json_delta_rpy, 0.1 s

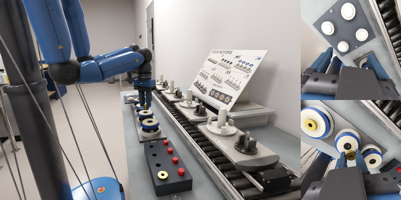R 391 -59 63, 0 -1 -100, 71 -70 0, 26. L 389 339 90, 0 0 -100, 72 -70 0, 94. Base. Camera 282 -776 322, 17 93 -31, 98 -19 -3

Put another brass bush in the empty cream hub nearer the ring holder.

{"right": {"position": {"x": 0.0, "y": 2.4, "z": -3.4}, "grip": 0.15}}
